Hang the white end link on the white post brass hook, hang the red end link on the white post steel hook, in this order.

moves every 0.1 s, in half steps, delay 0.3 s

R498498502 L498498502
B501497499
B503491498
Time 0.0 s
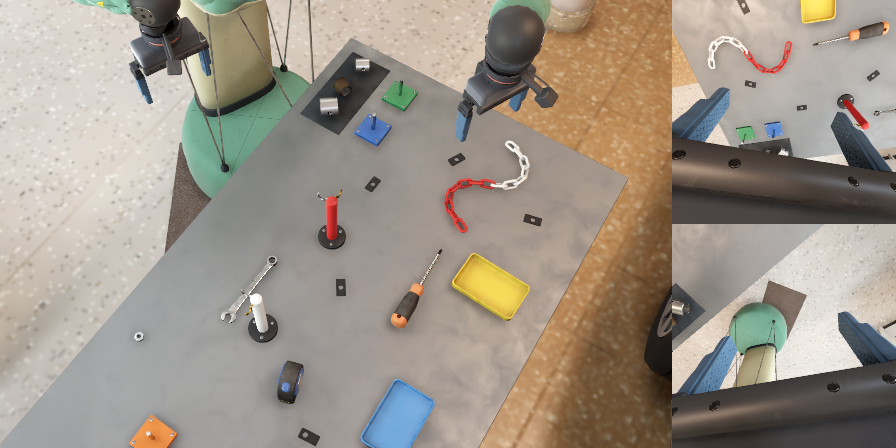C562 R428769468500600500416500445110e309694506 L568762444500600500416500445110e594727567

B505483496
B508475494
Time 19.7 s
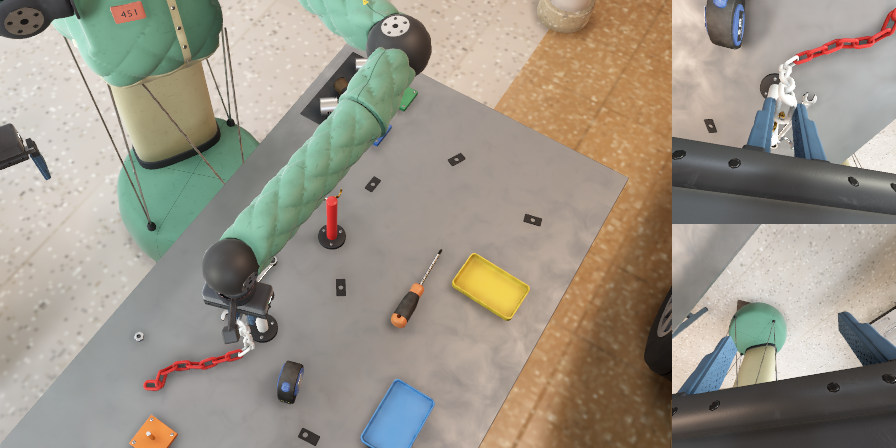C562 R363769412500600500411500454110e249693463 L461813371500600500403500525020e529749478

hold
hold
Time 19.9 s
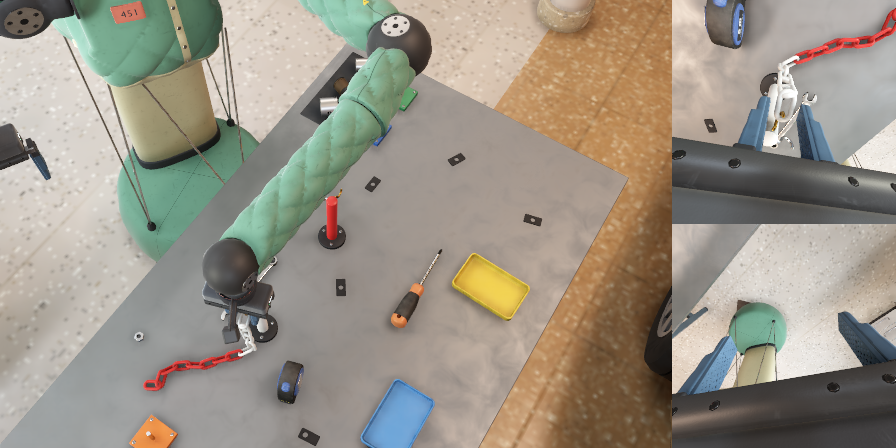C562 R363769412500600500411500454110e249693463 L461813371500600500403500525033e530749478

hold
hold
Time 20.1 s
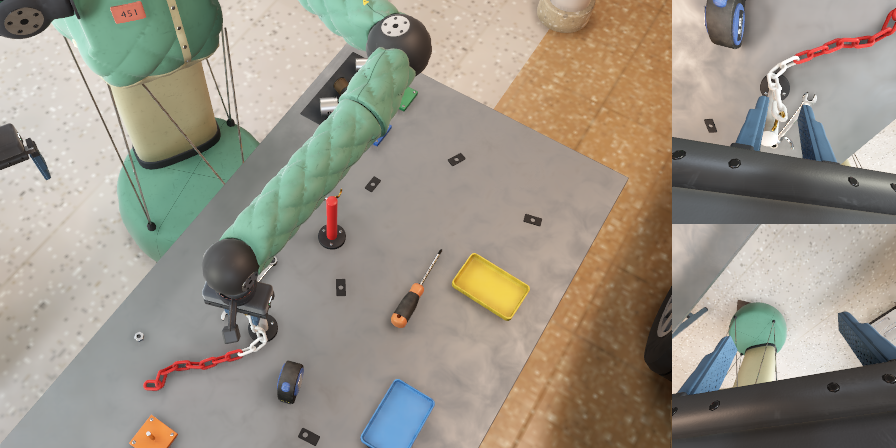C562 R363769412500600500411500454110e249693463 L461813371500600500403500525033e530749478

hold
hold
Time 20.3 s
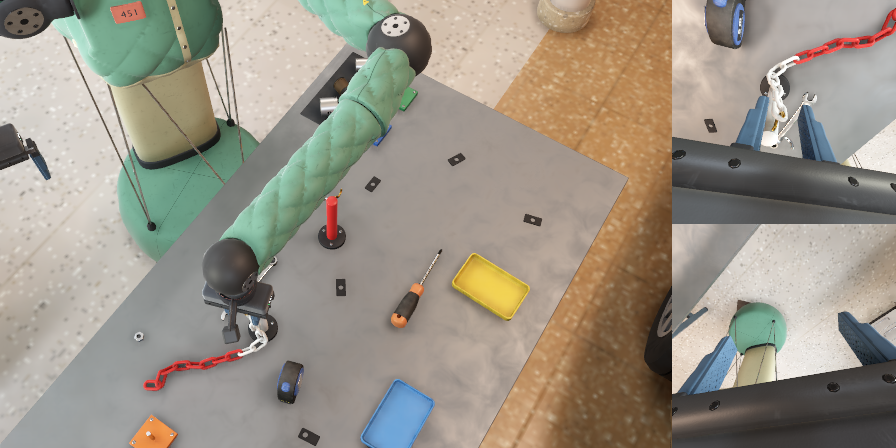C562 R363769412500600500411500454110e249693463 L461813371500600500403500525033e530749478

hold
hold
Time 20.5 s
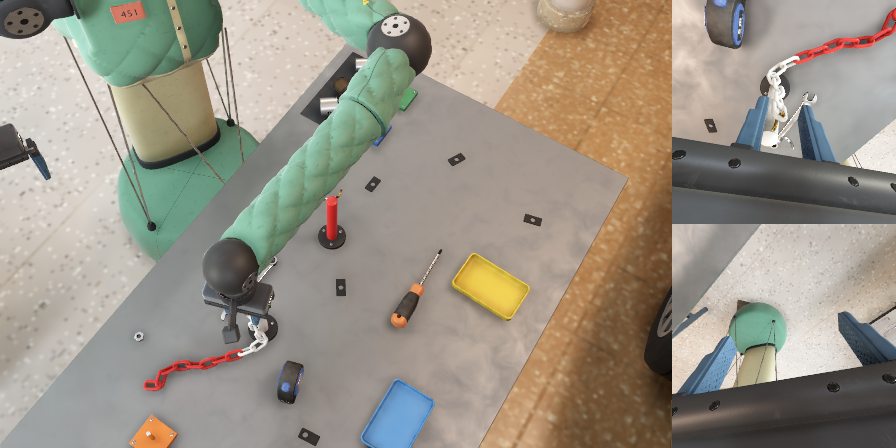C562 R363769412500600500411500454110e249693463 L461813371500600500403500525033e530749478

hold
L500482502500500500507
L498464502
L490450499498492500500
L478450495498480500500
L467474490500470500500
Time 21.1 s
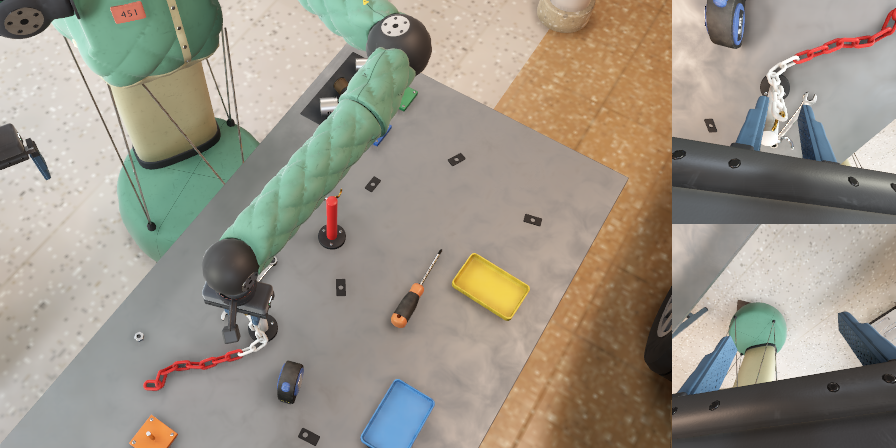C562 R363769412500600500411500454110e249693463 L461812371500600500403500525033e529748478

L459502485500464500500
L458520483500462500500e452506466
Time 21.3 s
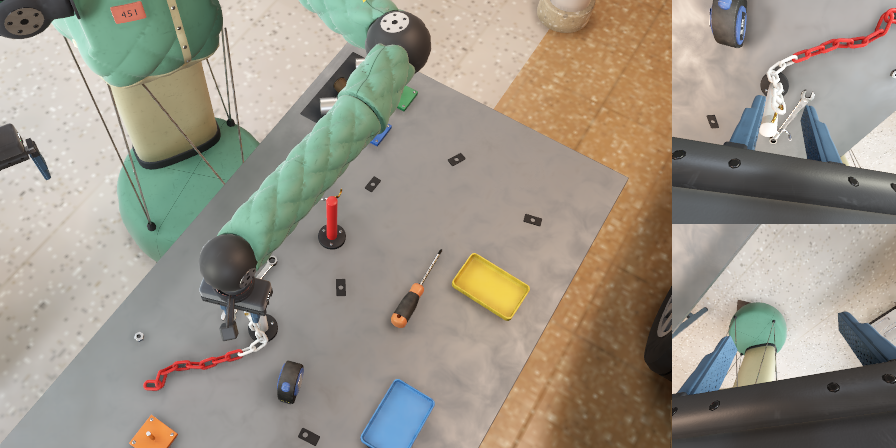C562 R363769412500600500411500454110e249693463 L460807371500600500403500523040e529746478

L456522483500460500500
L456520485500460500500
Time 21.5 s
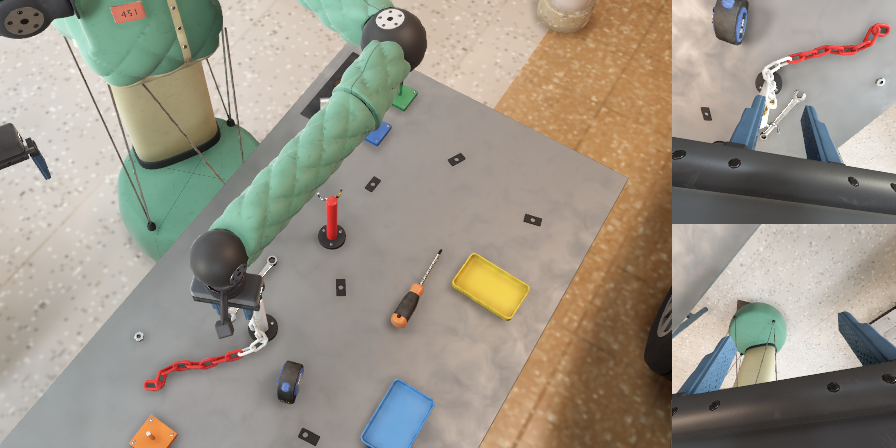C562 R363769413500600500411500454110e249693463 L456803370500600500401500513040e526744476

L457518487498460500500
L455518487498460500500
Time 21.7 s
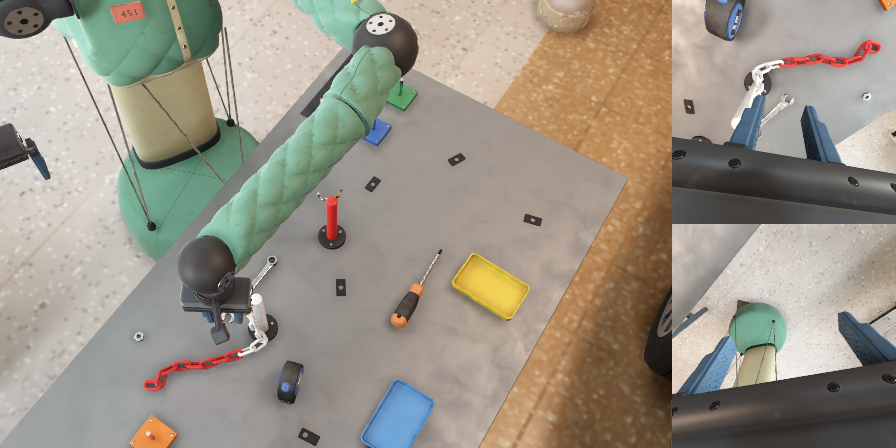C562 R363769412500600500411500454110e249693463 L451807367500600500400500496040e520744472

L457520485500460502500
L456522485500460502500
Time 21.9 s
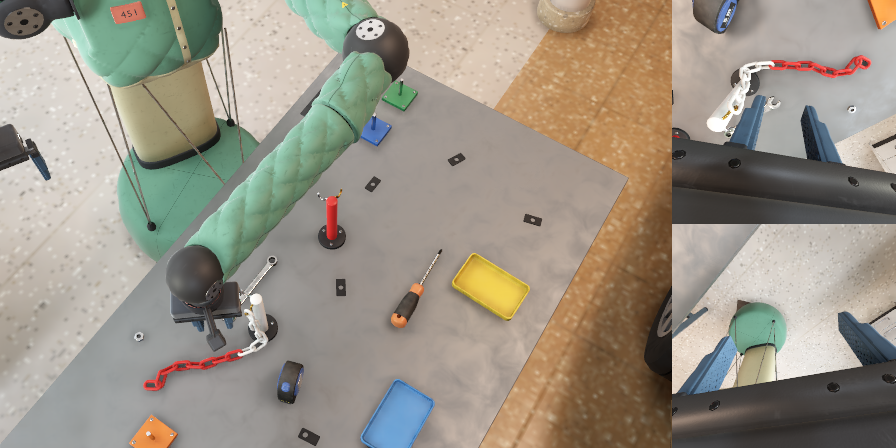C562 R363769412500600500411500454110e249693463 L446809365500600500402500481040e516745470

L457520485500460500500
L456518485498460500500
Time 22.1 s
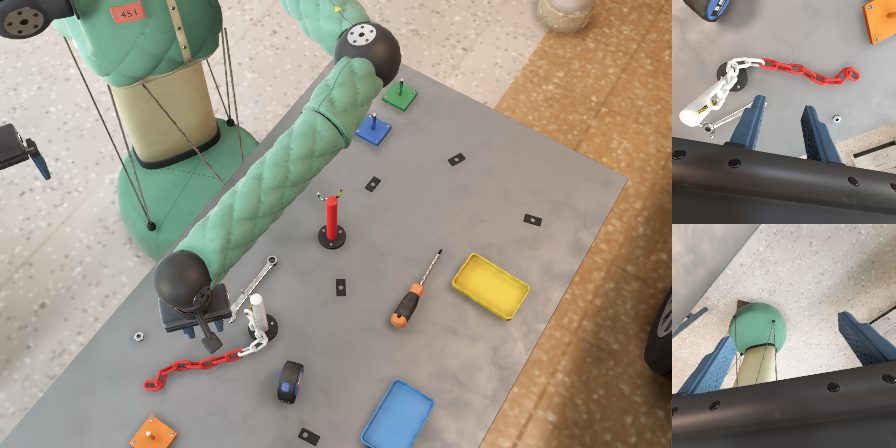C562 R363769412500600500411500454110e249692463 L442811363501600500405500468040e512746467

L456518485498462500500
L457522485498462500500
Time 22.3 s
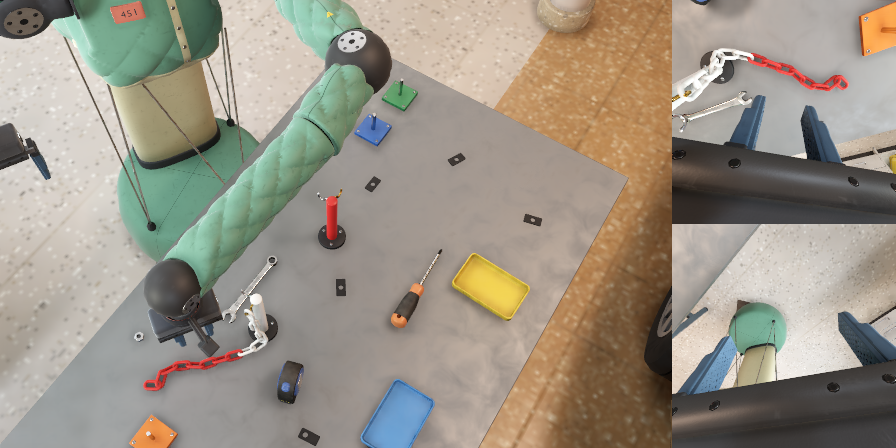C562 R363769412500600500411500454110e249692463 L437814361500600500411500454040e508747465

L459524487500460500500
L461526487500460500500
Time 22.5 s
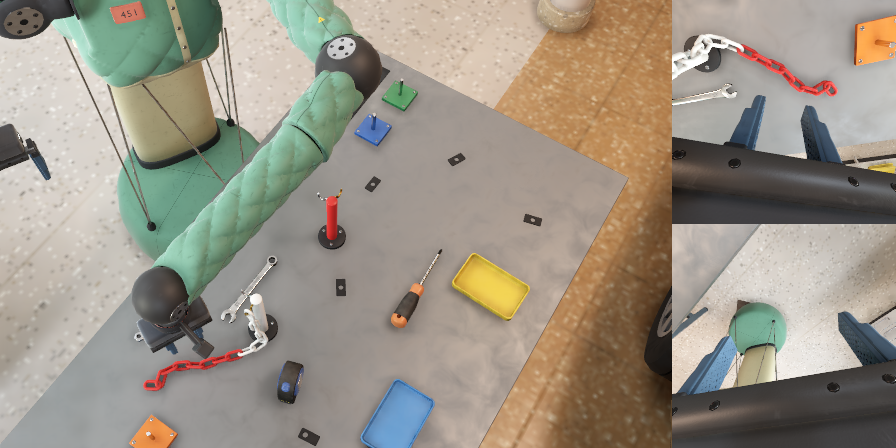C562 R363769412500600500411500454110e249692463 L433815360500600500417500445040e506747464

L461528487500460500500
L465530488498460500500
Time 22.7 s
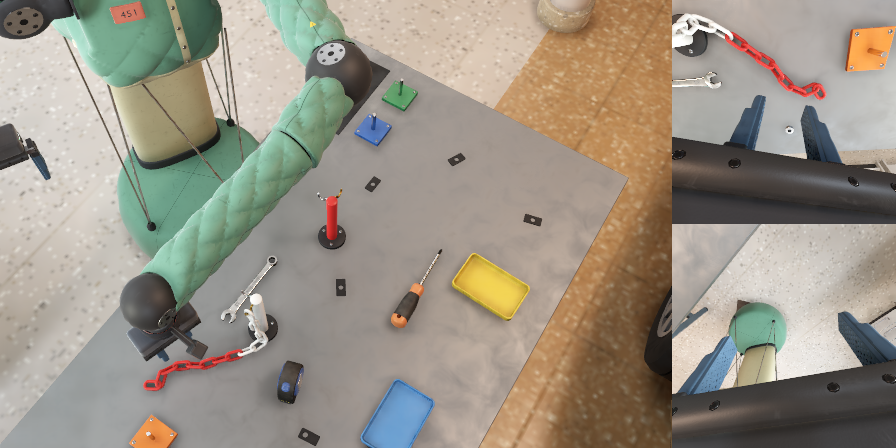C562 R363769412500600500411500454110e249692463 L429818358500600500425500434040e502749462

L467532490498460502500
L469534490498460502500
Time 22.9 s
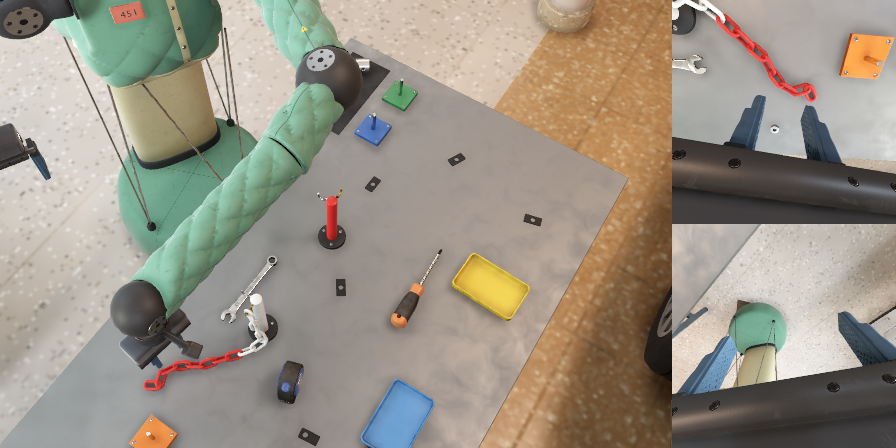C562 R363769412500600500411500454110e250692463 L425821356500600500435501424040e498750459

L471536491500462500500e448526482
L473536491500464500500
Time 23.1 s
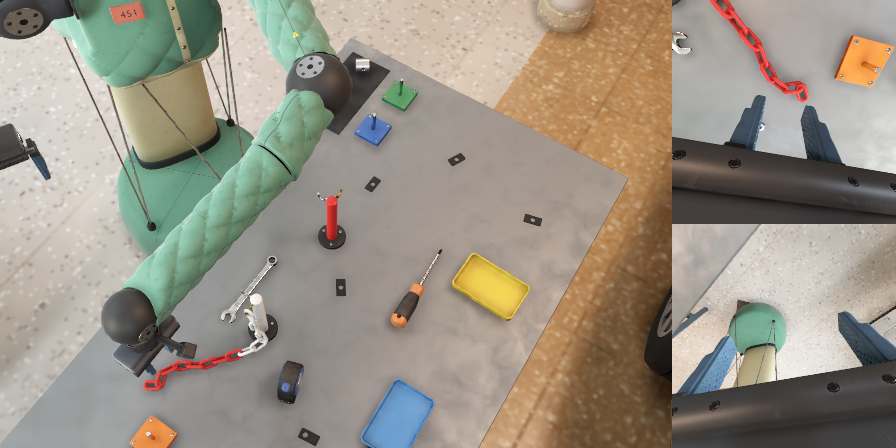C562 R363769412500600500411500454110e250692463 L420825354500600500451500413040e492753457

L477532493498466500500
L484526496498474500500
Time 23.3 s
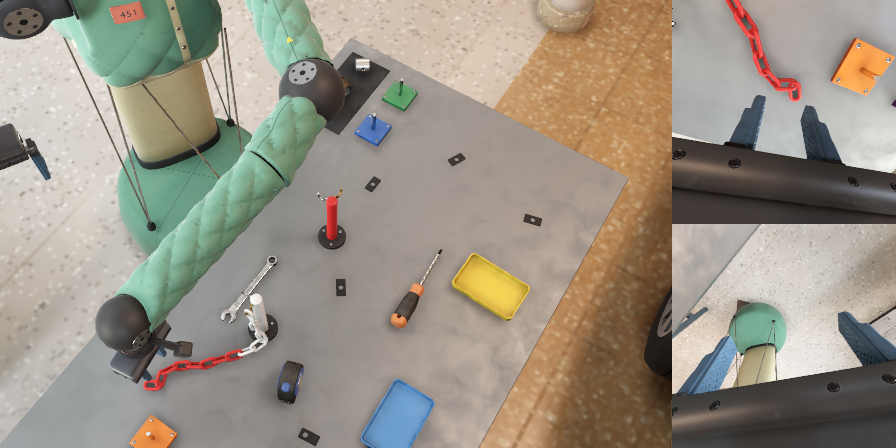C562 R363769412500600500411500454110e250692463 L417828353500600500460500408040e491754456

L490516499500482500500
L496506502500492500500
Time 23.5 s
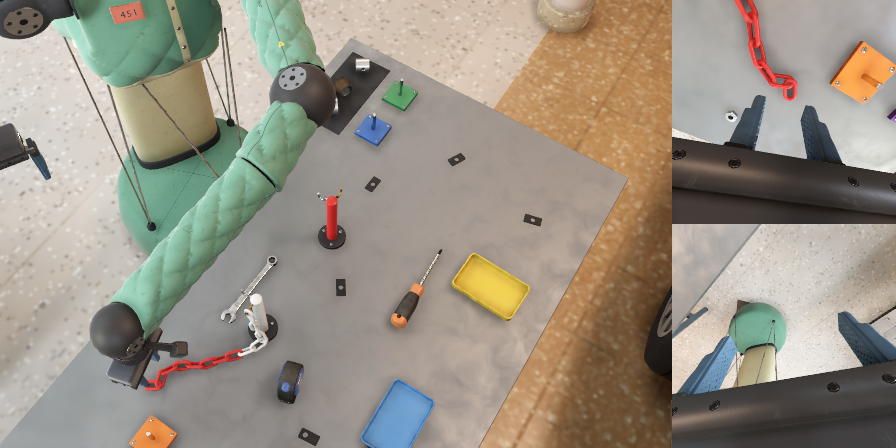C562 R363769412500600500411500454110e250692463 L414832352500600500473500404040e486755455

L500500502
hold
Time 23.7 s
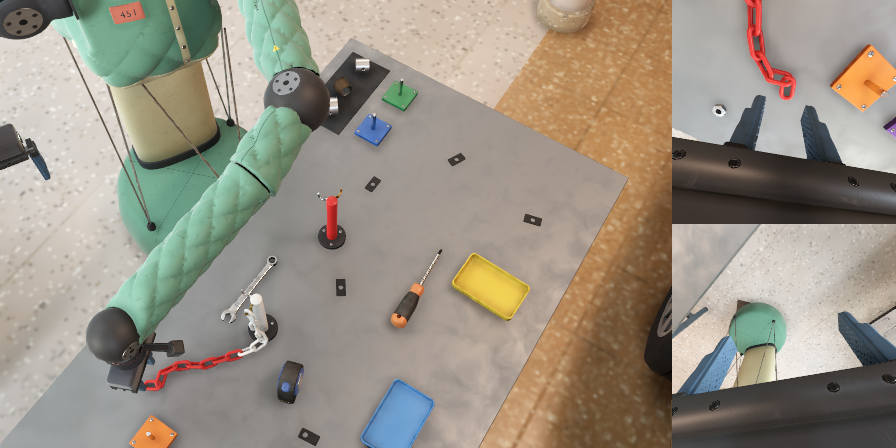C562 R363769412500600500411500454110e250692463 L413836351500600500483500401040e485757454

hold
L500506502500498500496
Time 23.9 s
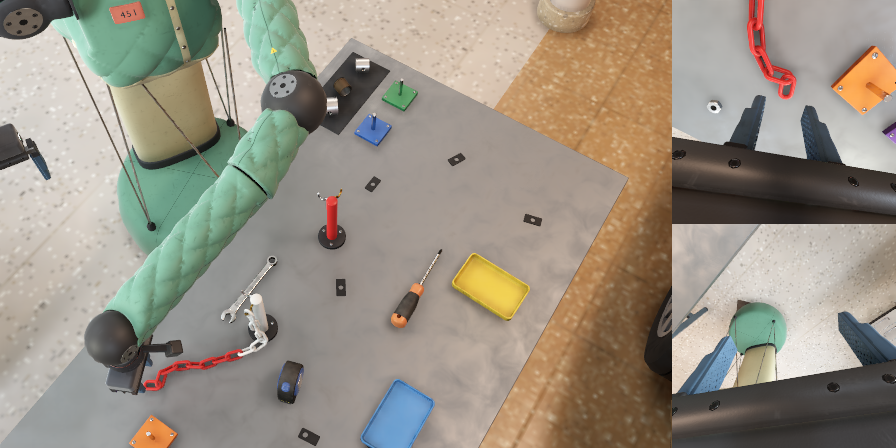C562 R363769412500600500411500454110e250692463 L412837351500600500487500401040e483758454

L502518500500496500500
L502534500498492500500
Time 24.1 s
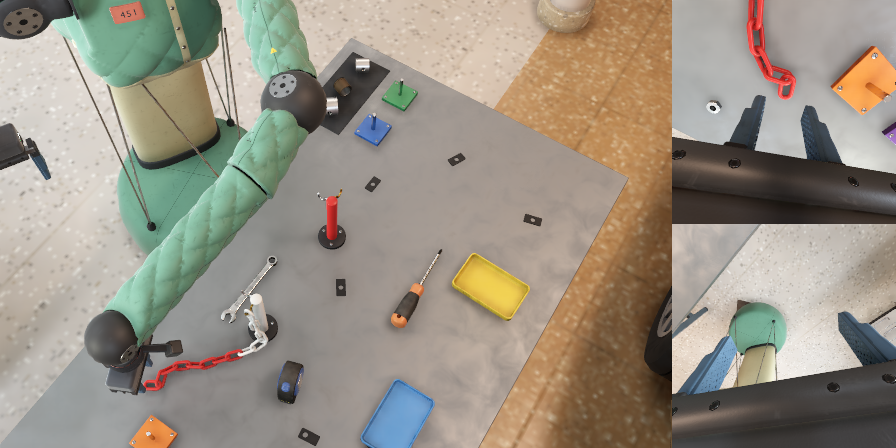C562 R363769412500600500411500454110e250692463 L412837350500600500487500401040e483758454

L502544500498492502500
L502540502500494502500
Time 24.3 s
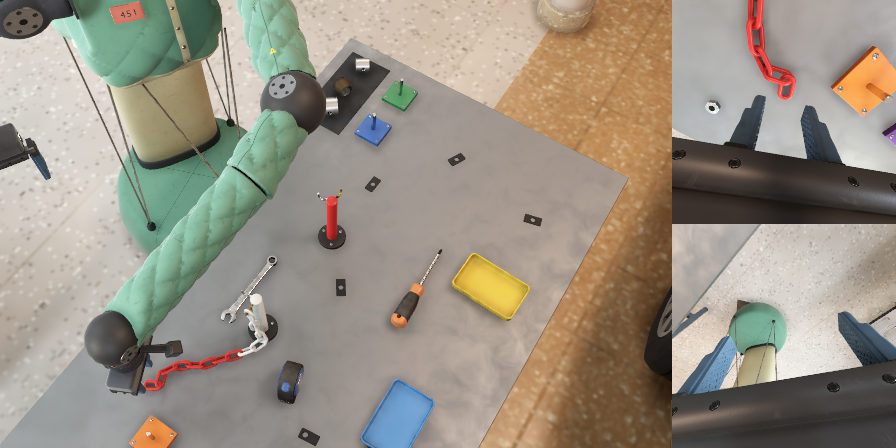C562 R363769412500600500411500454110e250692463 L412838350500600500488500401036e483758453

L502530502
L500520502
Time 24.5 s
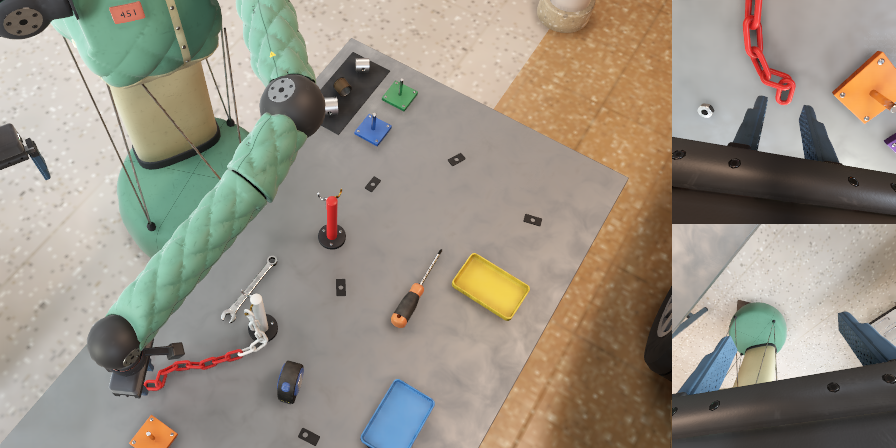C562 R363769412500600500411500454110e250692463 L412843350500600500491499400036e483762453

L500514502
hold
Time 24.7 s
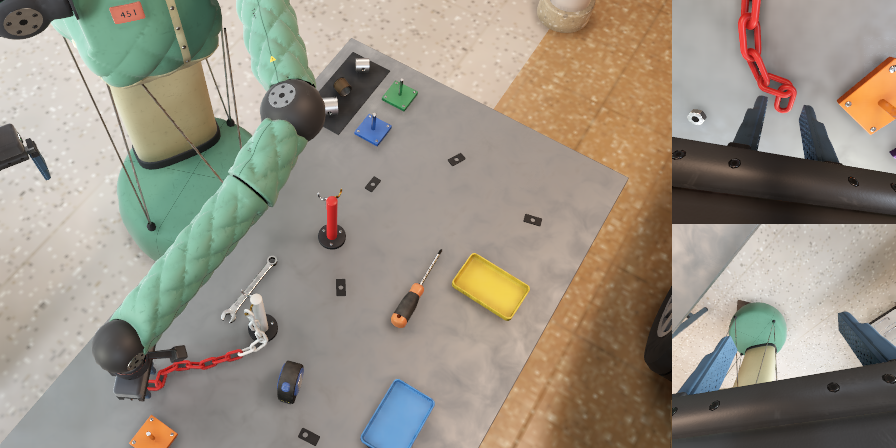C562 R363769412500600500411500454110e250692463 L412846350500600500493500400036e483763453

hold
L502496504500500500464
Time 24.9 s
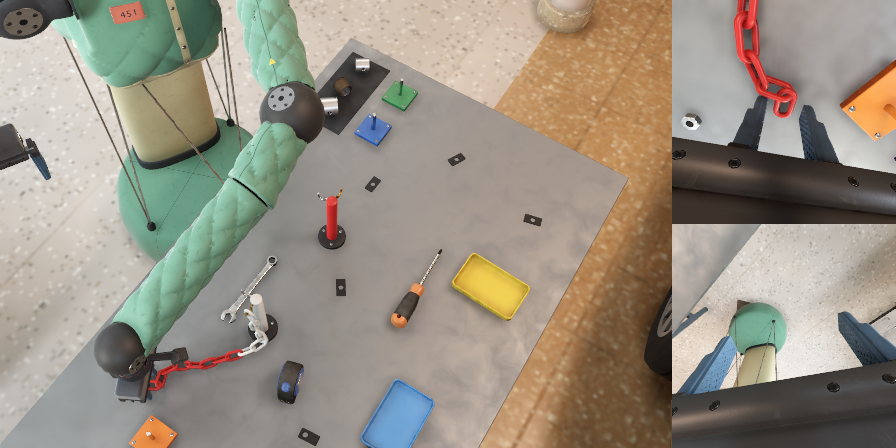C562 R363769412500600500411500454110e250692463 L412849350499600500493500400036e482765453

hold
hold
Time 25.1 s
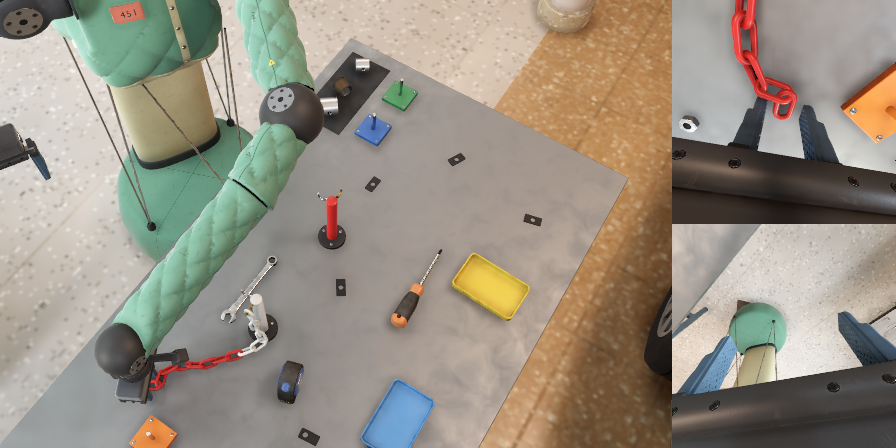C562 R363769412500600500411500454110e250692463 L412849350500600500493500400036e482765453

hold
hold
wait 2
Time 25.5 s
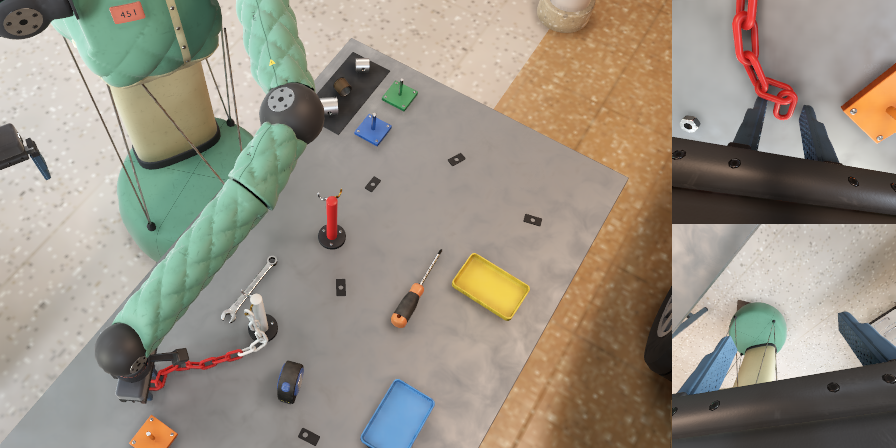C562 R363769412500600500411500454110e250692463 L412849350500600500493500400036e482765453

hold
hold
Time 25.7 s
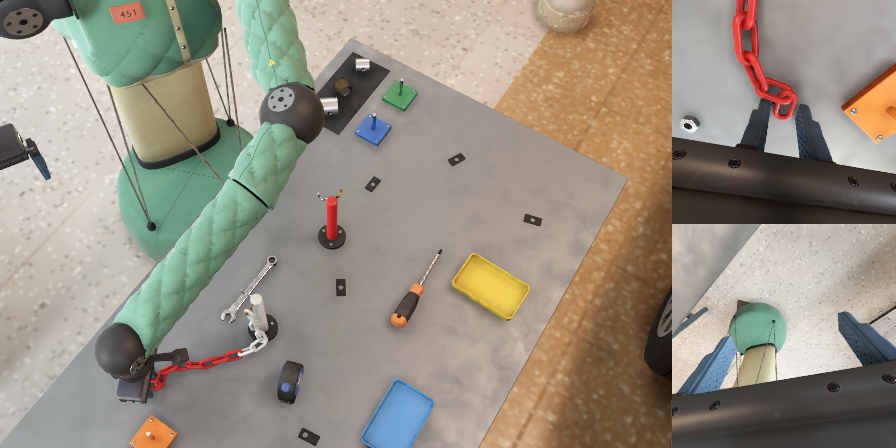C562 R363769412500600500411500454110e250692463 L412849350500600500493500400020e482765453

hold
L500490502498494500500
L502482502498488500500
L503474504500482500500
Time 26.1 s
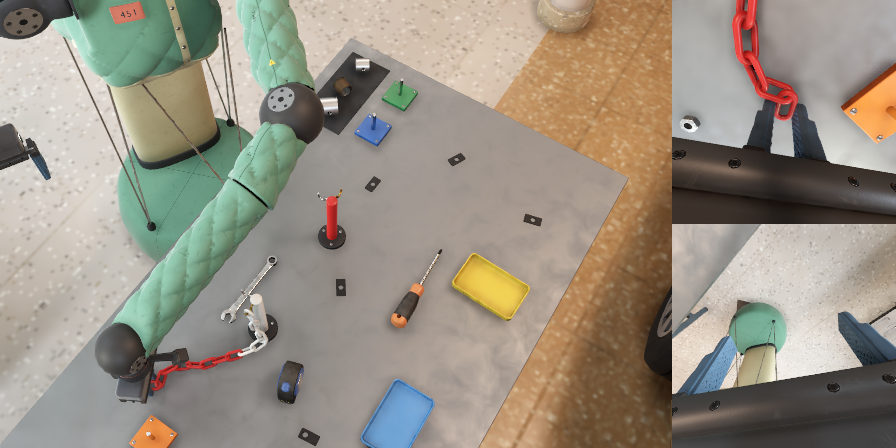C562 R363769412500600500411500454110e250692463 L412849350500600500493500400020e482765453

L505468509500476500500
L509462511500468500500
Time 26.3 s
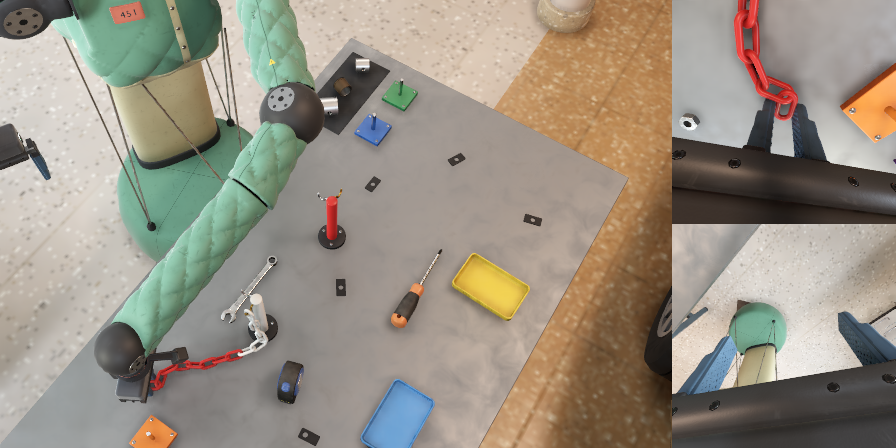C562 R363769412500600500411500454110e250692463 L412848350500600499497499400020e483764453

L513456512500464500500
L516452516500460500500
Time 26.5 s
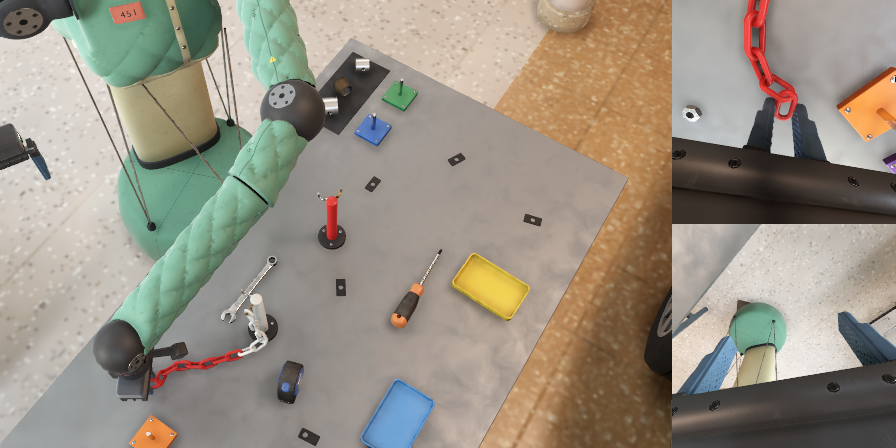C562 R363769412500600500411500454110e250692463 L412846350500600500502500400020e483763453

L516454520500460500500
L520454520500460500500
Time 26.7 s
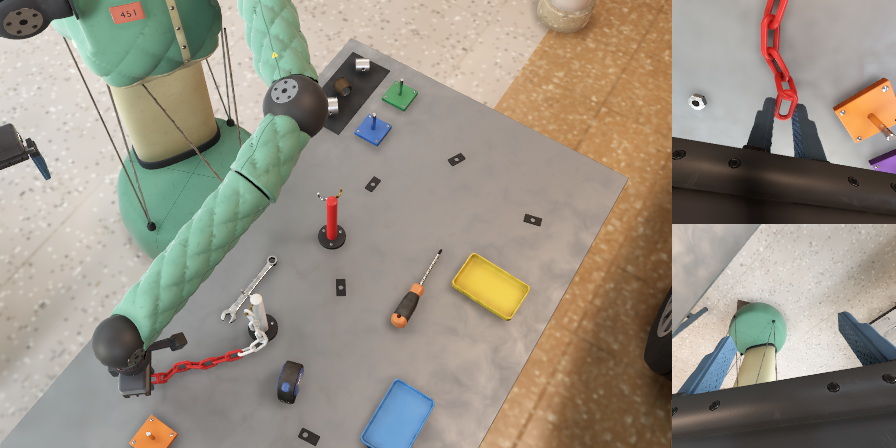C562 R363769412500600500411500454110e250692463 L414841351500600499518499402020e485759454

L522454519500460500500e509474507
L522454521500460500500e505470505
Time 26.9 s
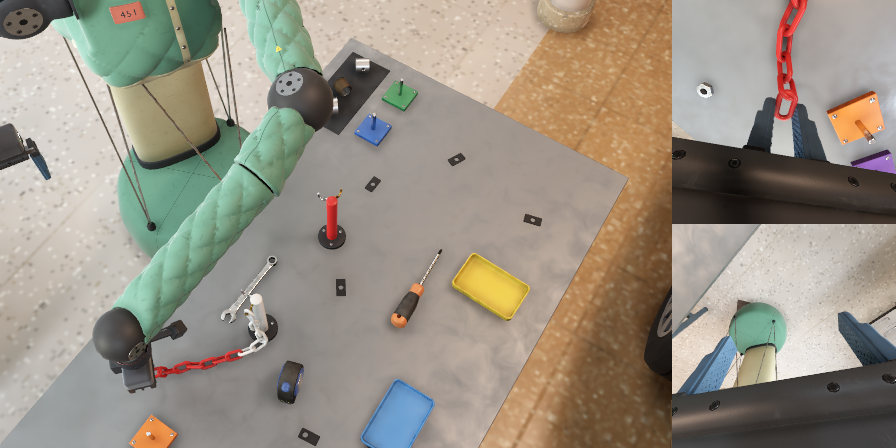C562 R363769412500600500411500454110e250692463 L415836353500600499532499405020e488755455

L522454521500460500500
L522454521500460500500
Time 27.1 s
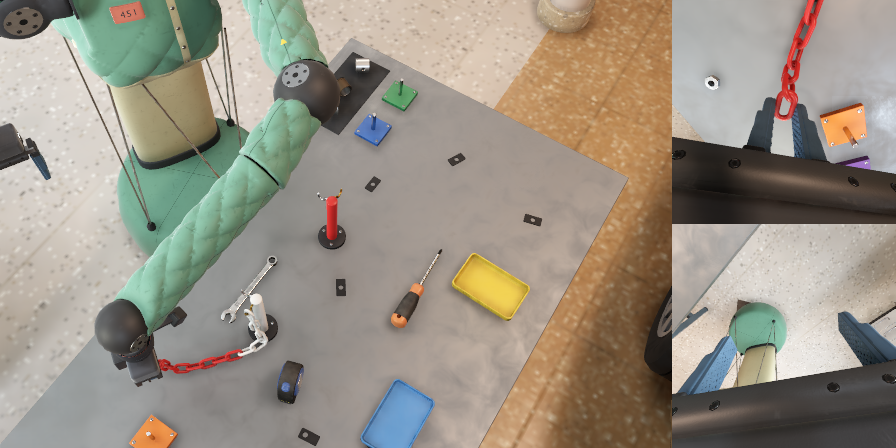C562 R363769412500600500411500454110e250692463 L417833354500600499542499409020e489754456

L520456520502460502500
L520454520502460500500
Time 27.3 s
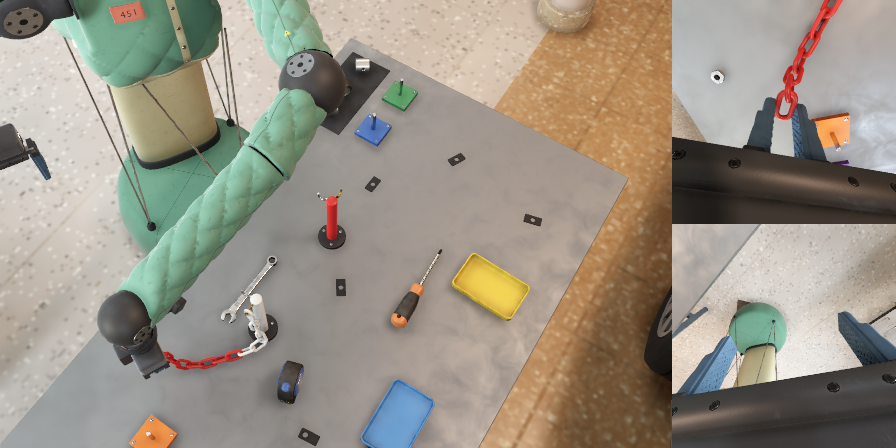C562 R363769412500600500411500454110e250692463 L419829356500600499555499416020e492749457

L522454521500460500500
L519454522500460500500
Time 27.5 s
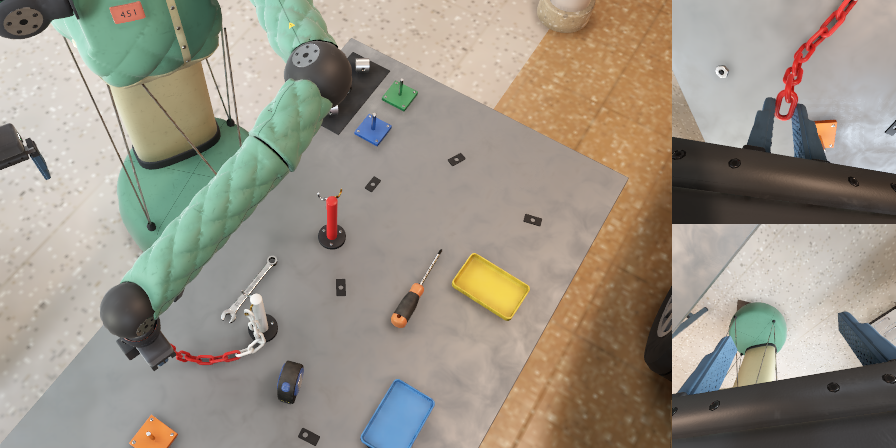C562 R363769412500600500411500454110e250692463 L421824358500600499566499425020e494745459

L522456521500460500500
L522458521500460500500
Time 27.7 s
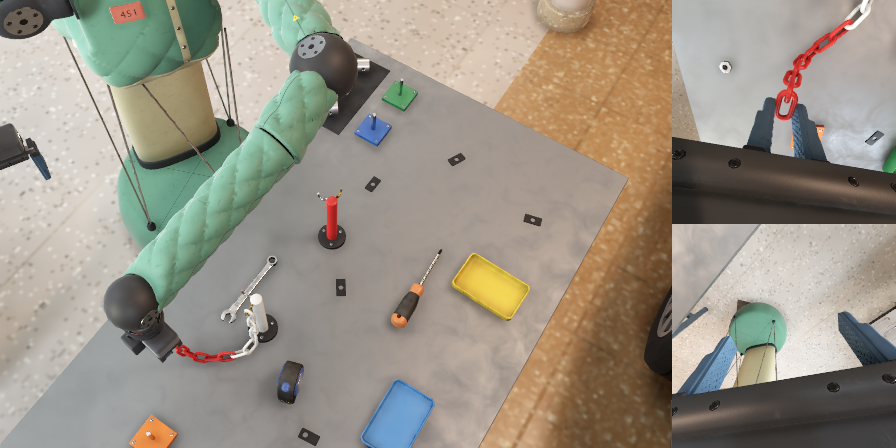C562 R363769412500600500411500454110e250692463 L423819360500600499579499439020e498740462

L523462523500460500500
L527466523500462500500
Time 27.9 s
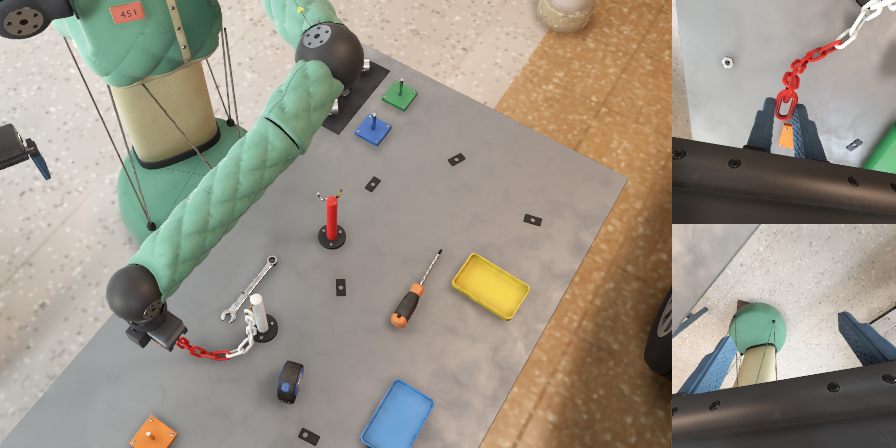C562 R363769412500600500411500454110e250692463 L425815362500600499585500448020e499738463

L529472526500462500500
L533480528500460500500e514480514
